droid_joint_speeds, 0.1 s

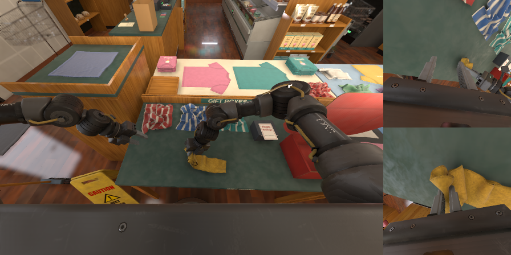R joints 78 12 -110 105 -51 -12 -17, 403 5 870, -7 34 -94, 22 -91 -35, 10. L joints 93 60 -116 127 -40 -8 -11, 431 243 971, 17 -47 -87, 30 -81 50, 45. Torso joints 817. Base. Head 0 54. Camera 123 0 1502, 58 0 -81, 0 -100 0

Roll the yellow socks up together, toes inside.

[-0.24, 0.50, 0.10, 0.19, 0.45, -0.05, -0.27, 0.92, 0.00, 0.00, 0.00, 0.00, 0.00, 0.00, 0.00, 0.59, 0.000, 0.000, 0.000, 0.00, 0.00, 0.00]
